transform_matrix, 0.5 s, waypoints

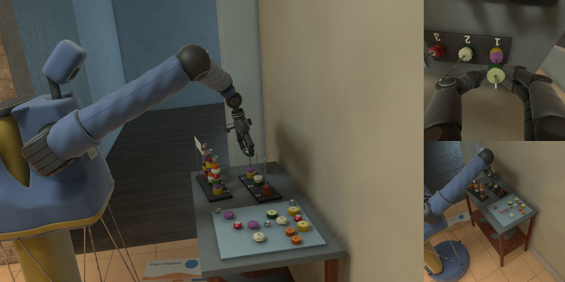R 817 207 157, 21 2 -98, -16 99 -1, 31, tips 0 -26 176, 15 26 178, -15 27 178. Base. Camera 556 -1371 736, 5 95 -31, 99 -8 -9
matrix: -0.964 -0.160 0.213 0.817 -0.159 0.987 0.023 0.207 -0.214 -0.012 -0.977 0.157; gripper: 0.031; thumb: 0.000 -0.026 0.176; index: 0.015 0.026 0.178; middle: -0.015 0.027 0.178
base: 0.000 0.000 0.000

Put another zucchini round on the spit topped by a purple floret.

matrix: -0.934 -0.157 0.320 0.814 -0.152 0.988 0.040 0.205 -0.322 -0.011 -0.947 0.093; gripper: 0.017; thumb: 0.000 -0.022 0.175; index: 0.015 0.023 0.177; middle: -0.015 0.024 0.177
